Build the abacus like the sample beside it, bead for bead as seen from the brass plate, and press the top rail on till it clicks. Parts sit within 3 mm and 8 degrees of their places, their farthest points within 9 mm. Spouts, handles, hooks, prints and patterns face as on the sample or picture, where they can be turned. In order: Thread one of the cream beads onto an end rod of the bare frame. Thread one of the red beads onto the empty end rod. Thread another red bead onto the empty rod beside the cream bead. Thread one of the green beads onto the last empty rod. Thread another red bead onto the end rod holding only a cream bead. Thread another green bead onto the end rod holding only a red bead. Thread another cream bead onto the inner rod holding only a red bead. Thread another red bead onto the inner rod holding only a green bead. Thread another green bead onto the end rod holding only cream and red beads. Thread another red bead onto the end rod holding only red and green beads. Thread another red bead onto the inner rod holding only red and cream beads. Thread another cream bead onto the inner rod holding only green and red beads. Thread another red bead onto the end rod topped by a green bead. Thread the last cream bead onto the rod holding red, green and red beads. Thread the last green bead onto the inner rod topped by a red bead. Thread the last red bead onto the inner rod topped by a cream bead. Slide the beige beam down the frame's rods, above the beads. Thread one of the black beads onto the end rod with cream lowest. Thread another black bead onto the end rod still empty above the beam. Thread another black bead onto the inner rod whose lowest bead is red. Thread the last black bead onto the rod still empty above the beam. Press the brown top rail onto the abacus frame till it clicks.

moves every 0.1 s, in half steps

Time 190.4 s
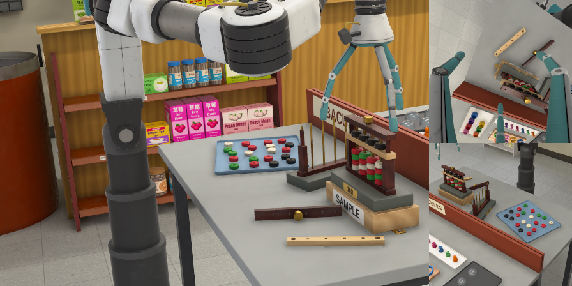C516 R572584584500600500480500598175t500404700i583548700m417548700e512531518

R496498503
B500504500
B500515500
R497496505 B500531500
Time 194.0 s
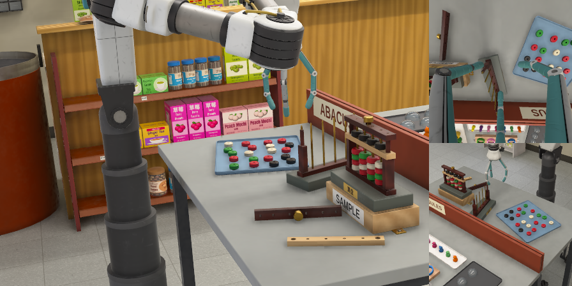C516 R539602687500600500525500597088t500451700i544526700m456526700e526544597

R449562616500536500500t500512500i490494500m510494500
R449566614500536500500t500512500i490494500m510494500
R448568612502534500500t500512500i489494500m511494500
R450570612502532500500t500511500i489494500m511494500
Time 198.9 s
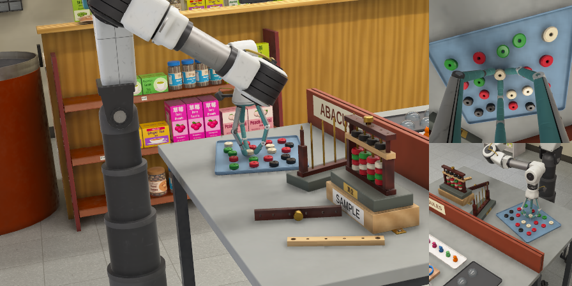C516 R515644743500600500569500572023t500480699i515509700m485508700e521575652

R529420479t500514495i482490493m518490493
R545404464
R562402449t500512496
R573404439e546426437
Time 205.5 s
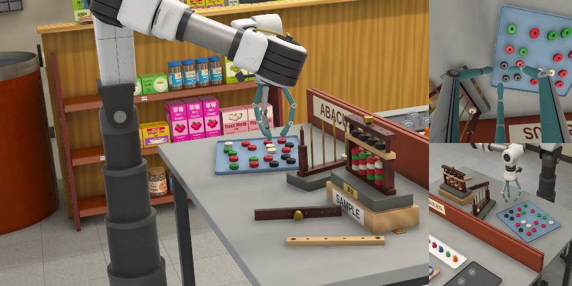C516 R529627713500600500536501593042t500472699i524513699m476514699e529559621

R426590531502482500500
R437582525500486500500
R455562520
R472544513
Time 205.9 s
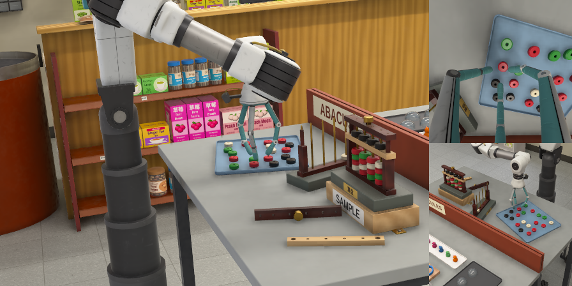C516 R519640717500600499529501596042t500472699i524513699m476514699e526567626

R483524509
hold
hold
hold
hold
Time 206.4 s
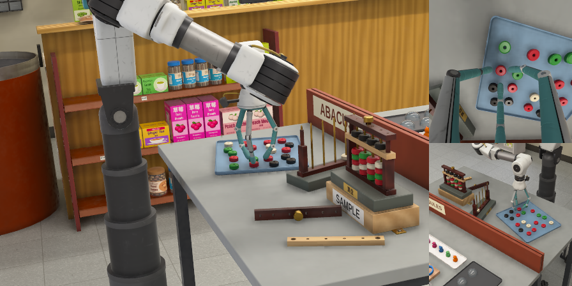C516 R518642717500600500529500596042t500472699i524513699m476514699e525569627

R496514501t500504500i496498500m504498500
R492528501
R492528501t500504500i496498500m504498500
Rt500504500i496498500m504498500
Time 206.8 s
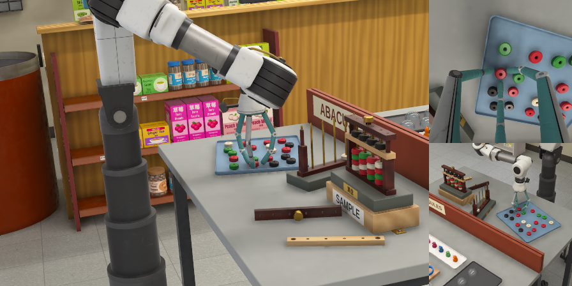C516 R517646717500600500529501596033t500477699i520511699m480511699e524571627

Rt500504500i496498500m504498500
Rt500504500i496498500m504498500
R496496501t500504500i496498500m504498500
R498490500t500499500i501500500m504498500
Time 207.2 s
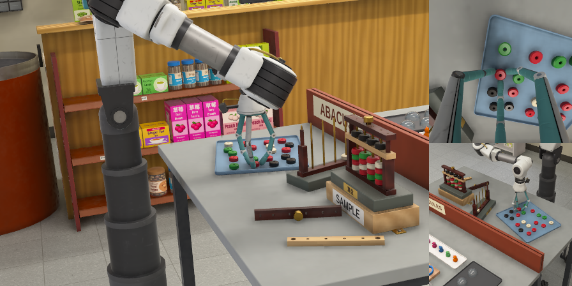C516 R517646717500600500529500596025t500481699i516510700m485509699e524571627

R502468498m504498500e511480492
R507442493t500504499i495496498m504498499e518468487
R517414483t500510497i488493496m509494496e522456476
R527396469t500511497i486492496m510493495e524446463
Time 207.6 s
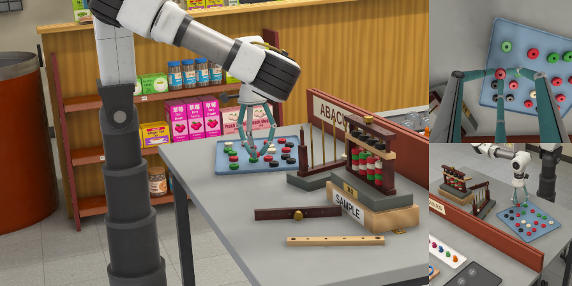C516 R519637715500600500529500596022t500481699i516510699m488507699e526567625

R539388455500500500500m510494496e524436449
R549388443
R558394435m511494496
R563402430i488491495
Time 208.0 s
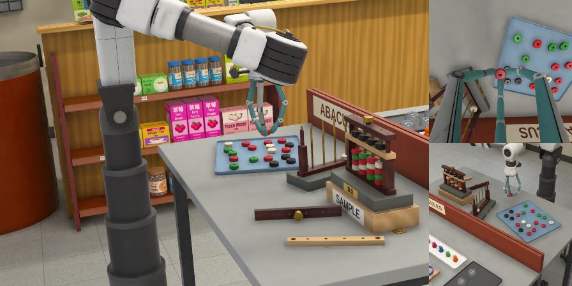C516 R527619706500600500529500596022t500481699i515510699m488507699e529556616

R568412423
R573422418
R580436411
R584450408
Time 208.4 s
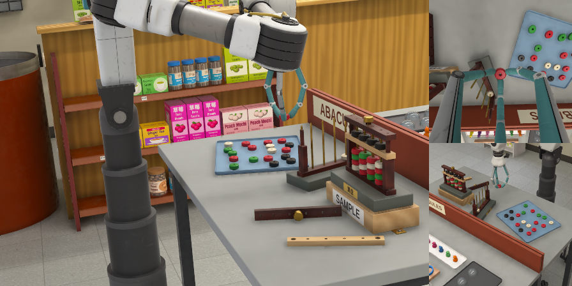C516 R540606691500600500529500596021t500481699i515510699m488507699e528547603

R580470413
R570486421t500511497i487491495
R553498440m512494496
R535504457i486490495
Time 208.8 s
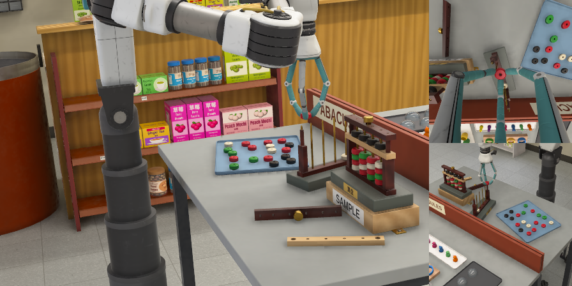C516 R552604678500600500529500596021t500481699i515510699m488507699e524542592

R519504479
Rt500512497i485490494m513493495
Ri485489494
R498498502
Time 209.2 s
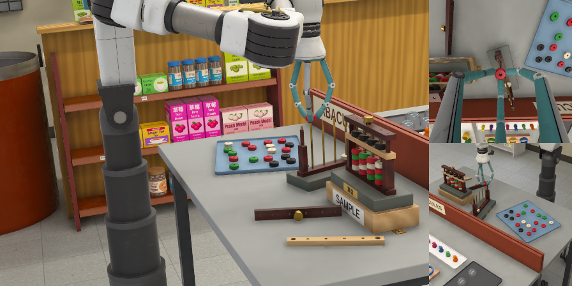C516 R553605676500600500529500596021t500481699i515510699m488508699e523542591

Rt500512496i484489494
Rt500513496m514492495
R498500502i483488493m514492494
R499504504500504498500m515492494
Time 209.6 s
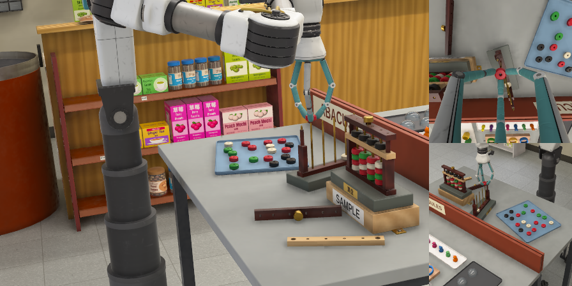C516 R554605676500600500529500596021t500482699i515510699m488508699e523542591

R499512504
R497518505
R496530503
R496544503
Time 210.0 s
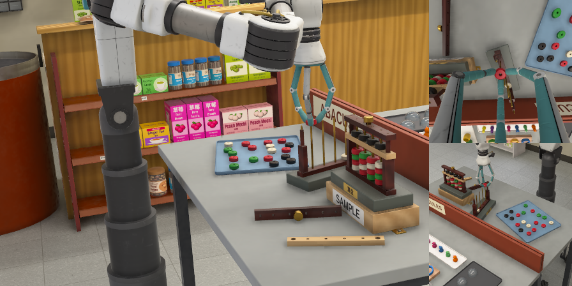C516 R554609677500600500530500595021t500482699i515510699m488508699e523544591

R498568500e489524496
R498590500e485534494
R498604500e484540499
R498608500e484544501
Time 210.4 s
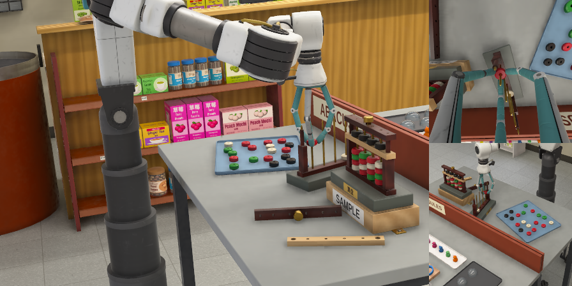C516 R554624677500600500531500595021t500482699i516510699m488508699e521549591

R498596500500500500500
R498576502
R498550502
hold
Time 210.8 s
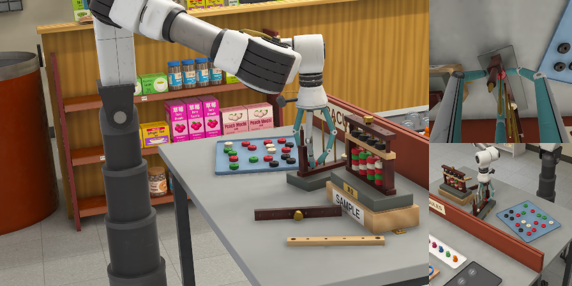C516 R554636677500600500531500595021t500482699i516510699m488508698e520555592

hold
hold
hold
R498500502t500507498i491494497m507496498
Rt500499500i500500501m500500501
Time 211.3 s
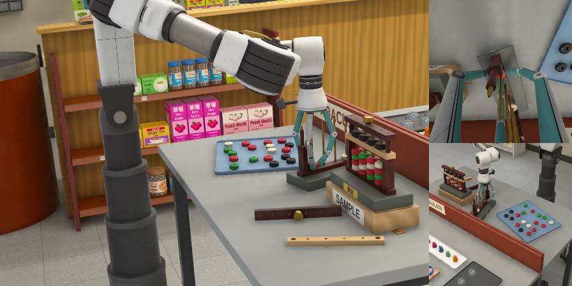C516 R554637677500600500531500595022t500481699i516510699m488508699e519555592

R498502502i501500500m499500500
Rt500499500i501501500m499501500
R496494501t500498500i501501499m498501499
R496482501t500497500i502501500
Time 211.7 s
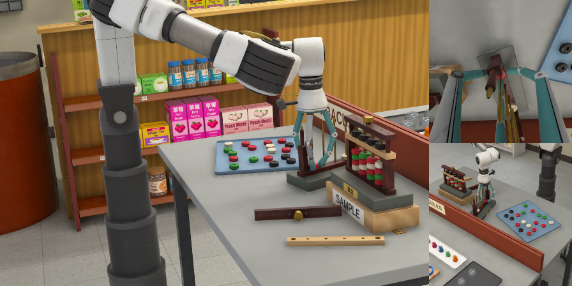C516 R554637677500600500530500595027t500479699i518511700m486509699e519556592

R498456500t500492500i506503500m491505500
R498426502t500495500m491505501
R498396502
R496376503m497501500
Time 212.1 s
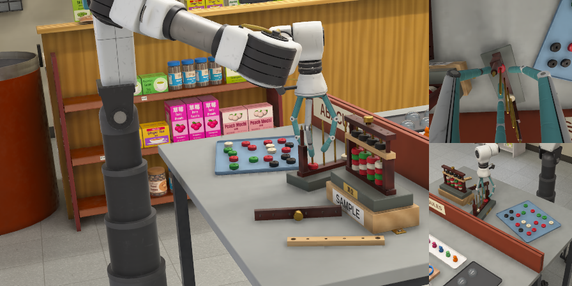C516 R554625677500600500530500595042t500473699i523514700m477514699e520552591

R496368501t500499500
R497370505m499500500
R494390521e522450512
R489414544500502500500
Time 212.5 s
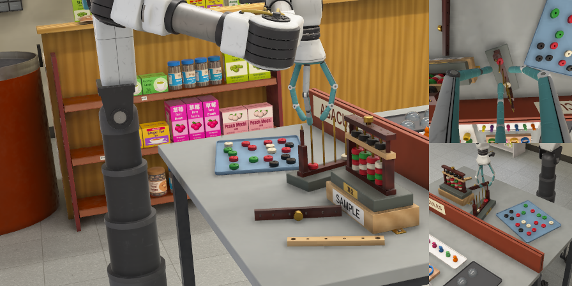C516 R553605678500600500531500595043t500472699i524514700m476514699e523543591

R483448578500504500500
R480478607500508500500
R477506626498510500500
R476528632500510500500
